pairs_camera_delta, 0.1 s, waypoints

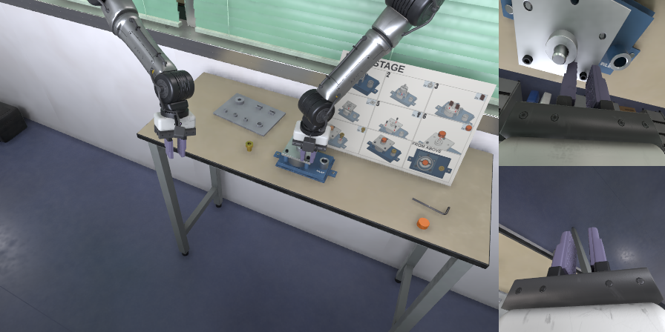R -196 -39 928, -8 89 45, -89 14 -44, 20. L 173 -32 1029, 0 69 73, 96 21 -20, 16. Base. Camera 798, 0 -69 -73

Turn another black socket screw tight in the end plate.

R: position x=+0 y=+0 z=+0 | L: position x=+0 y=+0 z=+0 rotation rx=+0.0 ry=-0.1 rz=-0.1 grip=-16 | base forward=+0 left=+0 turn_left=+0.1
